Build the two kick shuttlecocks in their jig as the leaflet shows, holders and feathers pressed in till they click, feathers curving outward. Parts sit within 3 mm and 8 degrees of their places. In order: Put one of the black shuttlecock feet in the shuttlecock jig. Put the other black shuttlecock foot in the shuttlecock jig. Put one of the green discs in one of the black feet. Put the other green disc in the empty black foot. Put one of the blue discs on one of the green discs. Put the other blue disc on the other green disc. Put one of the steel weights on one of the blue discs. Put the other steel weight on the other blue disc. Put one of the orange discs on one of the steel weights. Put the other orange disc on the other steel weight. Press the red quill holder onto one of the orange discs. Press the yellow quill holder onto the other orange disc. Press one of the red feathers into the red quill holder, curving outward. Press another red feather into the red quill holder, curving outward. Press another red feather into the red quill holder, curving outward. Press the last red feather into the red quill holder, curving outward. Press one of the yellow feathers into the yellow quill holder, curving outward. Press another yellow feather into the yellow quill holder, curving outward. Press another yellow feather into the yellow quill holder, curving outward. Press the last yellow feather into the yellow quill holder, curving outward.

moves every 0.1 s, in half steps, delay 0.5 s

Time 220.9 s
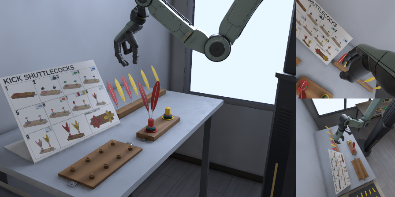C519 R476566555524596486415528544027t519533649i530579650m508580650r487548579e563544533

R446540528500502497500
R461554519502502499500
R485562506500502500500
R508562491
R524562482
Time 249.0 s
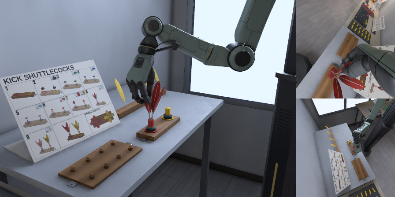C519 R499590506516596524444529423000t519549648i531562650m506564649r487551568e584552520

R502502503
R500498500
R499496498
R500494497
R500494497
hold
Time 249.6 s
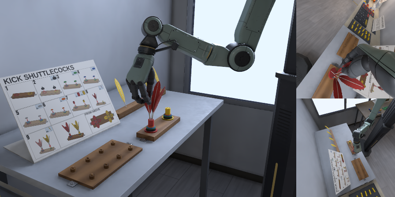C519 R499590506517596524444529423000t520549648i531562650m506564649r487551568e584552520

hold
hold
R500498500
R500496500
hold
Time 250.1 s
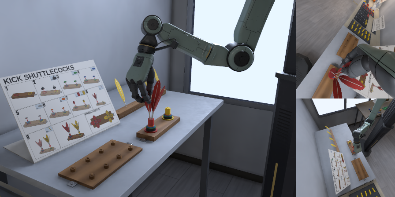C519 R499589505517595524444530423000t520549648i531563650m506564649r487551568e583552520

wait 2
R498502501502508499500
R496502501502518499500
R492502503503528500500
R492500509501534502500
R492500509500536500500
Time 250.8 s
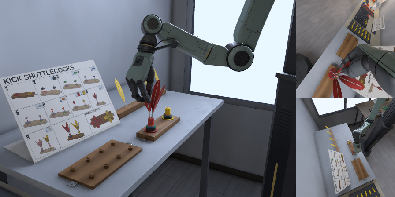C519 R499588505517595524444530423000t520549648i531563650m506564649r487551568e583552520

R492500509500536500500
R492500509500534500500
R493500510500534500500
R494500509501536502500
R496500511501536502500
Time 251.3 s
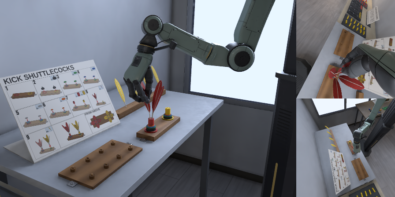C519 R497589506522595522430531436000t520549648i531563650m506564649r487551568e584552520

R494500512500536500500
R494500512502536499500
R497500512502534499500
R498500511501534502500
R500500513501536502500
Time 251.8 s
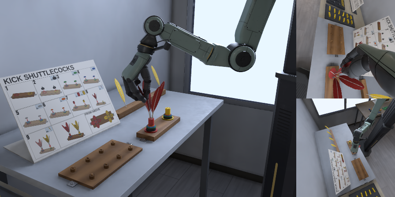C519 R495589508528595513412531464000t520549648i531563650m506564649r487551568e585553520

R500498513500536500500
R500500513502536499500
R500500513502536499500
R501500512500534500500
R504500512500534500500
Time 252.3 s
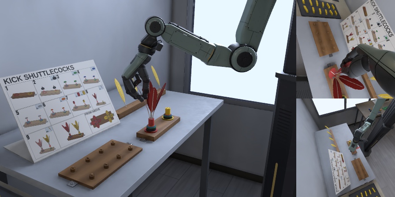C519 R494589511531595503405531496000t520549648i531563650m506564649r487551568e586553520

R506500511502536499500
R506500511502536499500
R504500509500528500500
R502500506500520500500
R501502504502510499500
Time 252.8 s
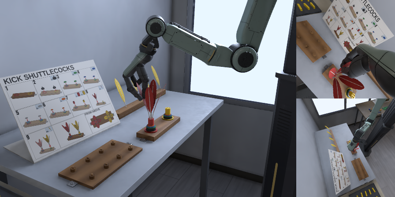C519 R494589514530595492409531529000t520549648i531562650m506564649r487551568e587553519

hold
R500502500
R502502499500500500500
hold
hold
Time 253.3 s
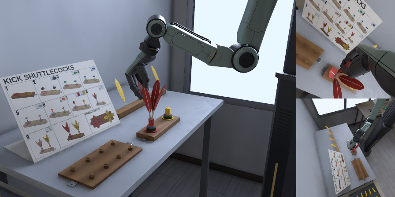C519 R495589517527595483422531554000t520549648i531562650m506564649r487551568e587553519

R502500499501500502500
R502498499
R502500499501500502500
hold
R500502500
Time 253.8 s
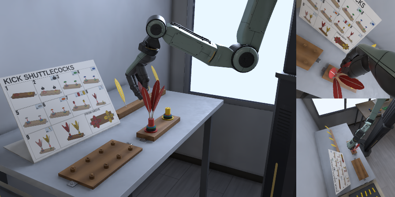C519 R495589517527595483423531555000t520549648i531562650m506564649r487551568e587553519

hold
hold
R500500500498500501500
hold
hold
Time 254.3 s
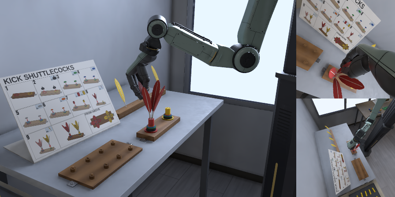C519 R495589517525595484422530555000t520549648i531562650m506564649r487551568e588553519

R500502500
hold
hold
hold
Rt503524490i496488495m500489494
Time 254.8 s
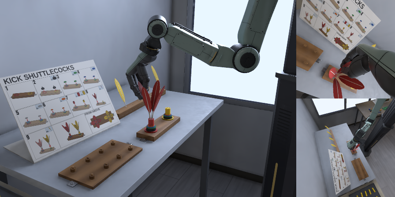C519 R495589517525595484422530555000t520549648i531563650m506564649r487551568e588553519

Rt501509497i499495498m500496498
Rt500499500i501500500m500501500
Ri501500500
Ri500501500m500501500
Rt500500499m500501500
Rt500498500i500503500m500502500
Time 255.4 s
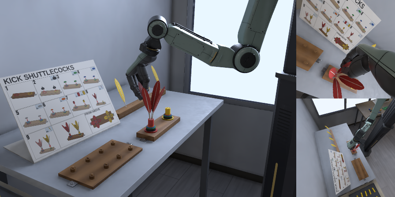C519 R495589517525595484422530555000t519549648i530563650m506564649r487551568e588553519

Rt500494500i500509500m500507500r500499503
Rt500490500i499512500m501510500r500499506
Rt500489500i499512499m501512500r500497508
Ri499507500m502507501r500499506
Ri500503500m501502500r500499505
Rm501500500
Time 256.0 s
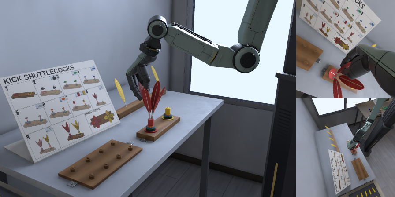C519 R495589517525595484422530555001t519546648i532565650m506567649r487551568e588553519

Rr500500502
hold
hold
R498498501
R495484504502500503500
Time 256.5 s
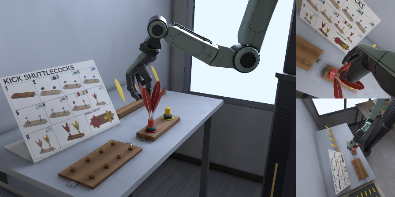C519 R495589517525595484422530555027t519533648i531579650m508580650r487549578e588553519

R490466507506500508500
R481446511508500514500
R473430517510500517500
R465430536511498514500
R456442555508498511500
R453472575502498503500
R453500587498498494500
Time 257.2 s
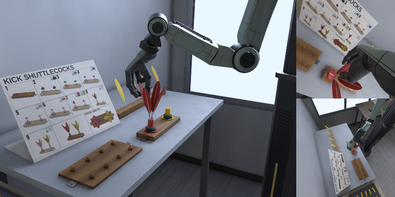C519 R494586518522596486421526556027t519533648i531579650m508580650r487549579e588553519

R452514593494498489500
R453514592493496490500
R453514592494496492500
R453514592494498492500
R455516591494498492500
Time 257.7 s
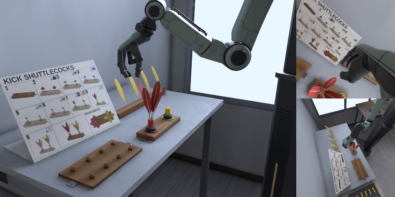C519 R483571530511599493418514556027t519533648i531579650m508580650r487549579e579551521

R455516593494496492500
R455516591495496494500
R458514584495498494500
R471526569495498494500
R486542548498498497500
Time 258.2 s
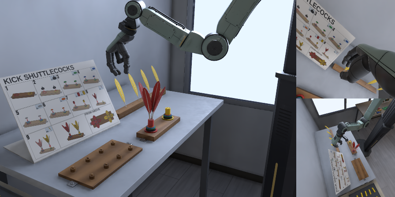C519 R470574555522597487419526552027t519533648i531579650m508580650r487549579e562543532

R504554519499500498500
R519558496
R529560481
R530560480
R525552484
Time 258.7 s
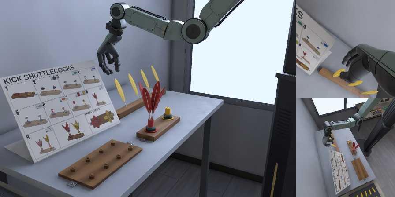C519 R459581580532593481420537547027t519533648i531579650m508580650r487549579e546529548

R520540487
R511524492
hold
hold
hold
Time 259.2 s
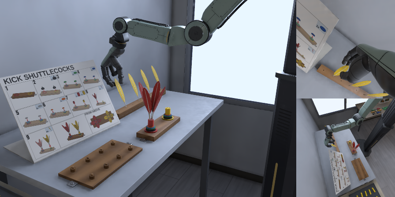C519 R464595579532593481420537547027t519533648i531579650m508580650r487549579e551534546

Rt500503500i500496500m500496500
Rt500504500
Ri500495500m500495500
Rt500503500i500495500m500495500
Rt500503500i500495500m500495500
Rt500503500i500495500m500495500
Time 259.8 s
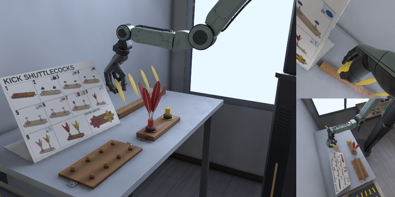C519 R467601577532593481420537547027t519533648i531579650m508580650r487549579e554536544

Rt500503500i500495500m500495500
Rt500503500i500495500m500495500
Rt500503500i500495500m500495500
Rt500504500i500495500m500495500
Rt500504500i500496500m500496500
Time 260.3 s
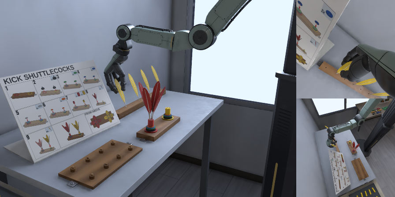C519 R467601577532593481420537547013t519539648i531571650m508571650r487549579e554536544

Rt500504500
Rt500501500
Rt500501499i499498499m500499499r500500498
Rr500500497
Rt500503499i500498499m500498499
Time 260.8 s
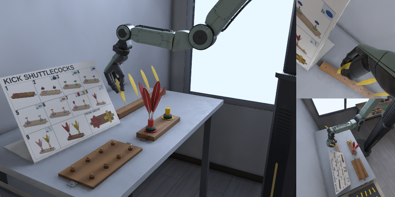C519 R467601577532593481420537547002t520543648i531564650m508564650r487549579e554536544

Ri500498500r500500498
R500486500
R500468500
R506452498
R514442492
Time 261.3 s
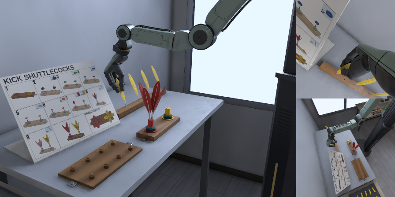C519 R467601577532593481420537547000t519544648i531562650m508562650r487549578e554536544

R536446481
R561460465
R576472458500508500500
R580478463500522500500
R573486474500530497500
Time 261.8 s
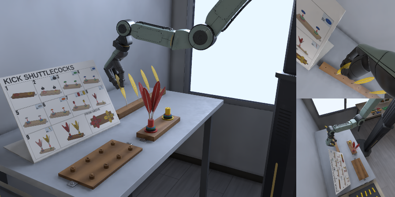C519 R467595577531593481420537547000t519544648i531561650m509562650r487549576e555537544

R559494482500534497500
R546498488499536498500
R541500492500536500500
R544502489502536499500
R549502486502536499500
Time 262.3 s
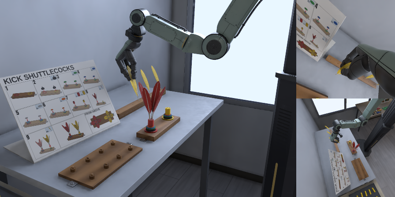C519 R483584569528594479423535554000t519544648i531561650m509562650r487549576e569546537

R553502481500530500500
R555502477500524500500
R555504474500516497500
R553504473
R547504473
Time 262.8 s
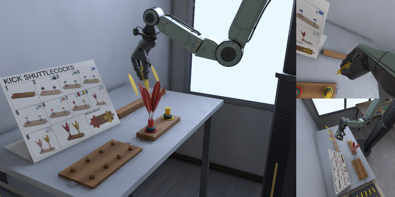C519 R497583565519594472446534577000t519544648i531561650m509562650r487549576e580551532

R539504479500500500500
R525502487
hold
hold
R500502500499500498500
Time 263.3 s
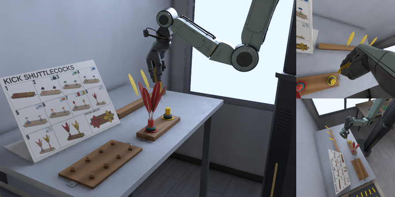C519 R512583558513594469462533586000t519544648i531561650m509562650r487549576e594554526

R500500500
R499500498
R495506494
R494512492
R496510495
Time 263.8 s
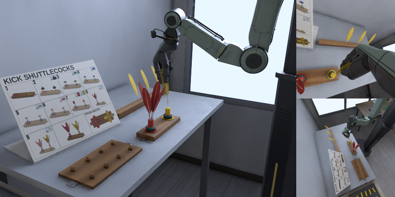C519 R517584555513594470462533586000t519544648i531561650m509562650r487549576e600555524

R499506498
R501506502
R503508500t501504500
R503512500
R500514500
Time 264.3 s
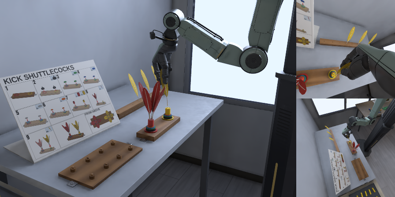C519 R516585554514594469462534586000t519544648i531561650m509562650r487549576e600555524

hold
hold
R500500500
R504500502500506503500t502510496i499495498m499495498
R505500504500510503500t503521492i497490496m499490496r500501498
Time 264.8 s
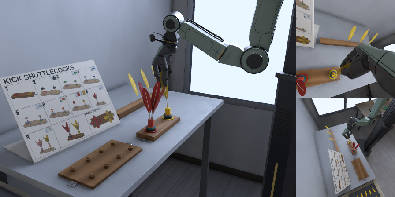C519 R517588553514594469462534586000t520544649i531561650m509562650r487549576e601555523

R505500504500510503500t504530486i496485493m498486492r500500497
R506500501498510501500t504531486i496485493m498486492r500500497
R503500500i495485493m499485492r500501497
R500500500500502500500r500501497
R500500500m503486493r500501497
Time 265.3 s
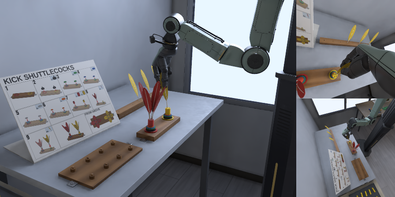C519 R517589554512594469463534587000t520545649i531561650m508562650r487549576e602555523

Ri497483492m504488493r500501497
hold
hold
R502498499501496504500t504530487i502481492r500501499
R503498498502490509500
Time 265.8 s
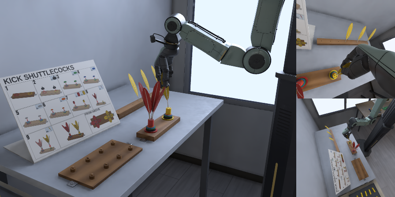C519 R517589554509594467469534589000t519546648i528562650m503559649r487550570e602555523

R505498496501488512500
R505500496501490512500t500530487i495485494
R504510495500494507500
R502518493
R502522493
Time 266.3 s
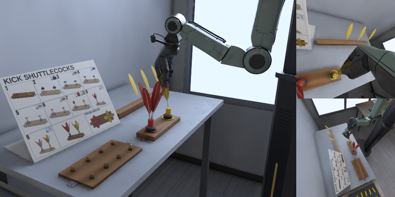C519 R517589554508594468467533589000t520547648i526562650m506559649r487551568e603555522

R504526492
R504526492t503531486i494485493m500487492
hold
hold
R502516493
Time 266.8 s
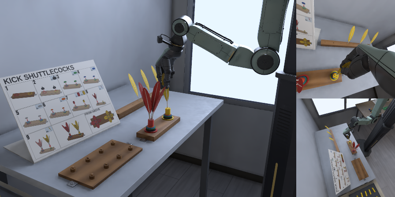C519 R518590553503595469458529586000t521546648i532560650m506560649r487552567e610556520

R504508495
R502502499
R501496502
R501494502
R500492503
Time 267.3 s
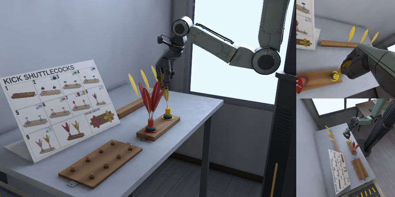C519 R518590553502595469458529586000t521546648i529561650m510560648r487552567e610556520

hold
hold
hold
R497496500500494500500t501523491i499486494m497490495
R496492498500486500500t500516494i500489496m497493497
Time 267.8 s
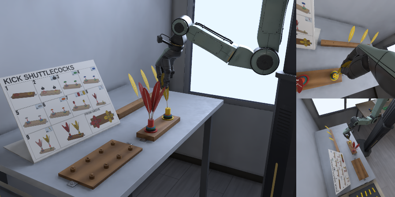C519 R518589553504595469458530586000t522547648i529562651m510560649r487552567e609556521

R494488499500478500500t499512496i499491497m498494498
R493486498500472500500t498509497i498493497m498495498
R491486494500468500500t499508498i498494498m499496498
R490490490500466500500t499507498i499496498
R492494489500464500500t499506498m500497498r500499501
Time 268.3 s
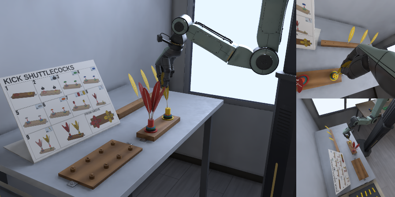C519 R518588553504595469457530585000t522546648i530562651m510560649r487552567e609556521

R494498489498464501500t499505499i499497499r500499502
R494500489498464501500m500497499r500499503
R494500489500466500500t499504499m500498499r500499503
R494498489500466500500r500499503
R494500489500464500500i499497499r500499503
